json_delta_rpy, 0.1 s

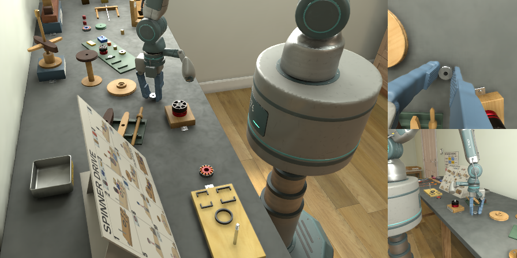R 441 -217 14, -1 0 -100, -90 43 1, 26. Base. Camera 501 797 704, -14 -76 -64, -99 17 2

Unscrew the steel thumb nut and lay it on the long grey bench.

{"arm": {"position": {"x": -0.2, "y": 0.0, "z": -0.4}, "grip": 0.44}}
